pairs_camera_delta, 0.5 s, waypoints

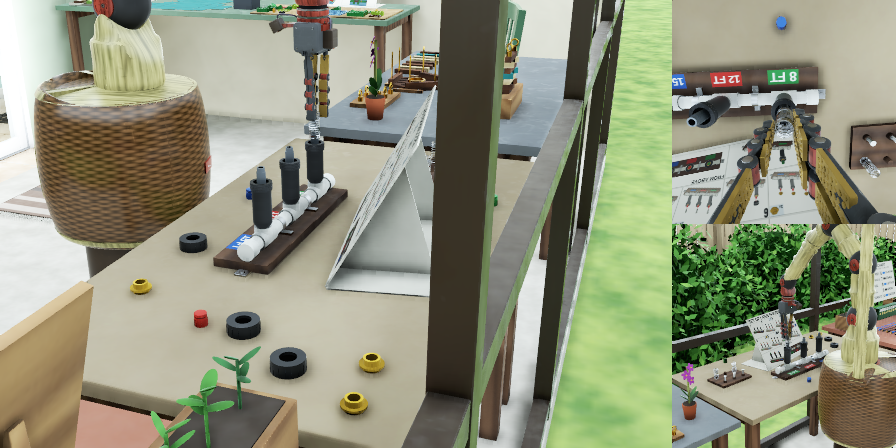R -44 -237 1658, 1 92 38, 35 -36 86, 22. Base. Camera 633, -1 -92 -38

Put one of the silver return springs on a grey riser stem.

position x=+1 y=+28 z=+12 rotation rx=-0.1 ry=+0.0 rz=-0.1 grip=-6 | base forward=+0 left=+0 turn_left=+0.0
